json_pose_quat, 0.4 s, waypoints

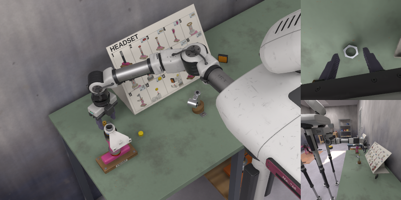R 795 272 36, 0 0 -100, 26 -97 0, 56. Base. Camera -290 649 1398, 59 -31 -75, -56 -83 -9
{"arm": {"position": [0.795, 0.272, 0.036], "rotation": [0.002, -0.991, -0.131, 0.000], "gripper": 0.056}, "base": [0.000, 0.000, 0.000]}

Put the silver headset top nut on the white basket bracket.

{"arm": {"position": [0.793, 0.272, 0.015], "rotation": [0.002, -0.991, -0.131, -0.001]}}
